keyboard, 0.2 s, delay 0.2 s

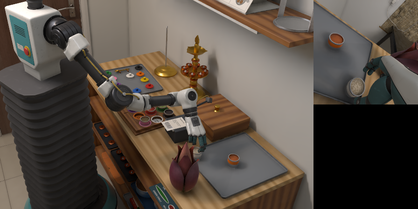R 201 1052 1249, 0 100 0, 35 0 -94, 63, tips 15 8 125, 23 86 126, 6 86 125, -10 40 66, -21 39 60. Base. Camera 1924, 1 56 83, 100 -2 0

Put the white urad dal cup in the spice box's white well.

> f7 s1
